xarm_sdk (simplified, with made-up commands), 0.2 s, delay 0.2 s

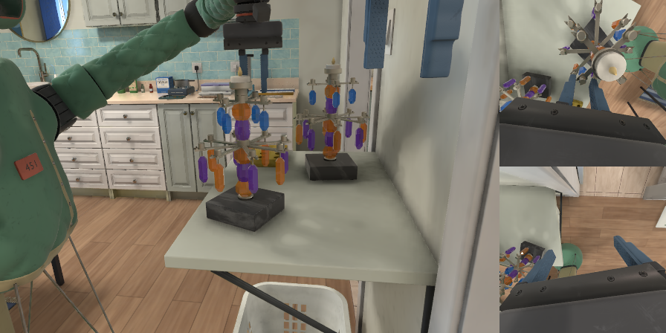R 731 -447 325, 0 0 -100, 0 -100 0, 110. L 629 -57 263, 0 0 -100, -99 14 0, 26. Base. Camera 552 -799 345, 8 94 -32, 99 -9 -4
right.set_servo_cartesian([731.2, -447.4, 325.2, -179.9, 0.1, 0.0])
right.set_gripper_position(850)
left.set_servo_cartesian([629.5, -57.1, 262.5, -179.8, -0.2, -98.1])
left.set_gripper_position(200)
base.move(0.0, 0.0, 0.0)

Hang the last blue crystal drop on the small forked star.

right.set_servo_cartesian([730.7, -447.7, 325.5, -179.9, 0.1, 0.1])
left.set_servo_cartesian([608.3, -21.5, 284.1, -179.8, -0.2, -98.1])
